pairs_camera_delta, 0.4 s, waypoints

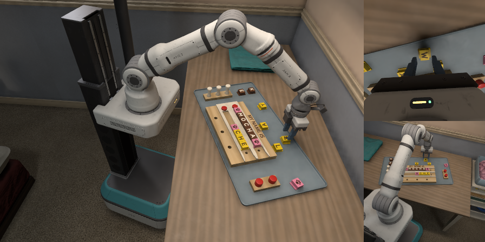R 458 52 1030, -1 70 71, 8 71 -70, 39. Base. Camera 826, 1 -70 -71

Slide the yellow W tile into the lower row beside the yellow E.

position x=+2 y=+18 z=+18 rotation rx=-0.2 ry=-0.3 rz=-0.8 | base forward=+0 left=+0 turn_left=+0.0
